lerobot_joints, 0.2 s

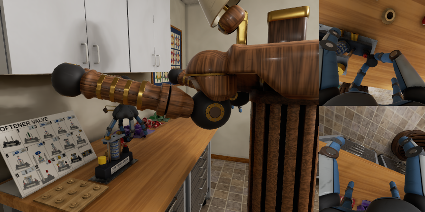R joints 15 101 82 117 76 92 -29, 248 -722 1133, 0 0 -100, 25 97 0, 195, tips 0 -110 179, 109 0 179, 0 109 179, -109 0 179. L joints 31 103 -91 112 -79 84 57, 591 31 1081, 1 0 -100, 92 -39 1, 29, tips 0 24 178, 119 0 176, 0 -25 178, -119 0 175. Torso joints 319. Base. Camera -104 876 1411, 50 -85 -15, -87 -50 -3
{"right_j1.pos": 14.7, "right_j2.pos": 101.5, "right_j3.pos": 81.6, "right_j4.pos": 116.9, "right_j5.pos": 76.0, "right_j6.pos": 92.3, "right_j7.pos": -28.6, "right_grip.pos": 100, "right_thumb_x.pos": 0.0, "right_thumb_y.pos": -109.6, "right_thumb_z.pos": 178.9, "right_index_x.pos": 109.4, "right_index_y.pos": 0.0, "right_index_z.pos": 179.0, "right_middle_x.pos": 0.0, "right_middle_y.pos": 109.4, "right_middle_z.pos": 179.0, "right_ring_x.pos": -109.4, "right_ring_y.pos": 0.0, "right_ring_z.pos": 179.0, "left_j1.pos": 31.4, "left_j2.pos": 103.3, "left_j3.pos": -90.9, "left_j4.pos": 112.4, "left_j5.pos": -78.7, "left_j6.pos": 83.7, "left_j7.pos": 57.2, "left_grip.pos": 15, "left_thumb_x.pos": 0.0, "left_thumb_y.pos": 24.0, "left_thumb_z.pos": 178.0, "left_index_x.pos": 118.8, "left_index_y.pos": 0.1, "left_index_z.pos": 175.6, "left_middle_x.pos": -0.2, "left_middle_y.pos": -24.5, "left_middle_z.pos": 177.9, "left_ring_x.pos": -119.0, "left_ring_y.pos": -0.1, "left_ring_z.pos": 174.9, "t1.pos": 319.3, "forward.pos": 0.0, "left.pos": 0.0, "turn_left.pos": 0.0}

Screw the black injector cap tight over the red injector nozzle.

{"right_j1.pos": 14.8, "right_j2.pos": 101.4, "right_j3.pos": 81.6, "right_j4.pos": 116.8, "right_j5.pos": 76.1, "right_j6.pos": 92.3, "right_j7.pos": -28.5, "right_grip.pos": 100, "right_thumb_x.pos": 0.0, "right_thumb_y.pos": -109.6, "right_thumb_z.pos": 178.9, "right_index_x.pos": 109.4, "right_index_y.pos": 0.0, "right_index_z.pos": 179.0, "right_middle_x.pos": 0.0, "right_middle_y.pos": 109.4, "right_middle_z.pos": 179.0, "right_ring_x.pos": -109.4, "right_ring_y.pos": 0.0, "right_ring_z.pos": 179.0, "left_j1.pos": 33.6, "left_j2.pos": 103.5, "left_j3.pos": -90.8, "left_j4.pos": 113.8, "left_j5.pos": -78.1, "left_j6.pos": 84.0, "left_j7.pos": 57.2, "left_grip.pos": 7, "left_thumb_x.pos": 0.0, "left_thumb_y.pos": 18.1, "left_thumb_z.pos": 175.3, "left_index_x.pos": 115.2, "left_index_y.pos": 0.1, "left_index_z.pos": 176.6, "left_middle_x.pos": 0.0, "left_middle_y.pos": -13.9, "left_middle_z.pos": 172.9, "left_ring_x.pos": -116.5, "left_ring_y.pos": -0.1, "left_ring_z.pos": 177.0, "t1.pos": 319.2, "forward.pos": 0.0, "left.pos": -0.1, "turn_left.pos": 0.0}
